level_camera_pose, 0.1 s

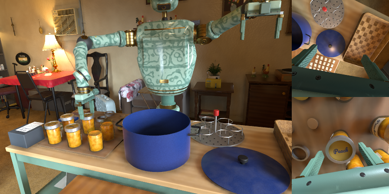R -337 383 1033, 0 100 -1, -31 -1 -95, 86. L 439 19 826, 0 100 0, 97 0 -23, 110. Base. Camera 1282, -1 28 96, 100 5 0
R416596508500600499469499405086 L610505456500600500597500477110 B500500500

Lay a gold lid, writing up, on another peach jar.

R421589511500600499492499400080
